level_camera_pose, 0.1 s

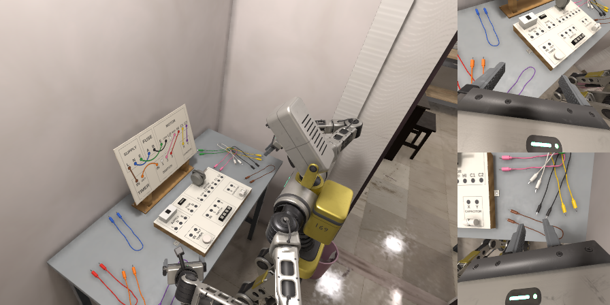R 329 960 1205, -42 90 11, 29 2 96, 36. L -47 942 520, -14 64 76, 98 0 18, 110. Base. Camera 1960, 8 63 77, 99 -12 0
R582740551458590511529502596036 L488735380486564576598500518110 B500500500

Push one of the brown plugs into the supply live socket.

R581742550474596513552502585036
